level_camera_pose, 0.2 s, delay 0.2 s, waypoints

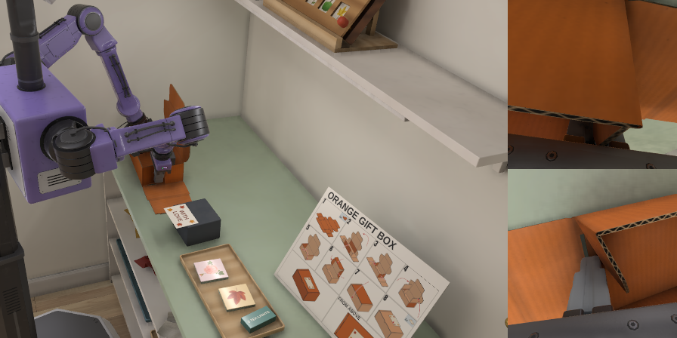R -234 1049 1576, -12 96 25, -37 -27 89, 0. L -280 1054 1791, 42 89 16, -37 0 93, 7. Base. Camera 1874, 5 53 85, 100 -9 0
R442762644488596525463473589000 L430763698542589516463500593007 B500500500

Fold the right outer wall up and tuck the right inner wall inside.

R453760624493598518462481591000 L430767698542589516464500593000
